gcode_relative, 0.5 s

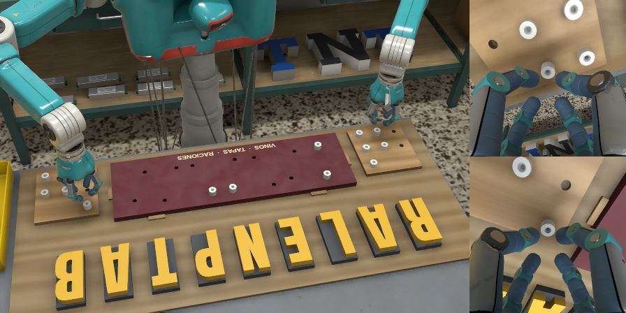R 504 -397 81, -1 0 -100, 47 88 -1, 25, tips 0 -20 123, 19 0 123, 0 19 123, -19 0 123. L 467 380 82, -1 0 -100, 30 -95 -1, 26, tips 0 20 123, 20 0 123, 0 -20 123, -19 0 123. Base. Camera 1440 -298 1115, -66 19 -73, 28 96 0

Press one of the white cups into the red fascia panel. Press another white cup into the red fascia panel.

T1 G91 G1 X1.4 Y-0.1 Z-38.3 A0.0 B0.0 C0.5 S17.4
T1 M100 (thumb) 0.0 4.8 0.0
T1 M100 (index) -3.7 0.0 -0.2
T1 M100 (middle) 0.0 -3.6 -0.1
T1 M100 (ring) 4.4 0.0 0.0
T2 G91 G1 X-0.3 Y1.0 Z-38.4 A0.0 B0.0 C0.0 S17.3
T2 M100 (thumb) 0.0 -4.0 0.3
T2 M100 (index) -3.3 0.0 -0.1
T2 M100 (middle) 0.0 4.9 0.0
T2 M100 (ring) 4.3 0.0 -0.1
